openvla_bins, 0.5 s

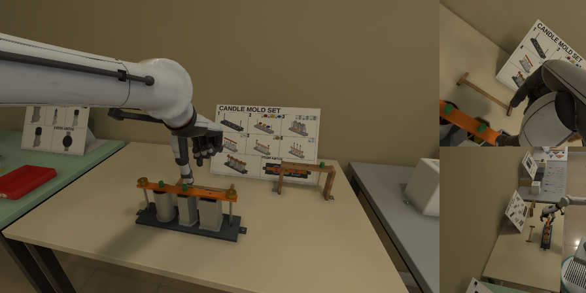R -69 62 564, 4 86 50, 25 -50 83, 37, tips 21 27 176, 22 106 178, 9 63 103, -14 58 92, -31 56 84. Base. Camera 495, -2 -90 -44

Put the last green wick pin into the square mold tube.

216 101 140 128 144 136 72 128 128 128 128 128 128 128 127 129 128 128 128 128 128 128 128 128 128
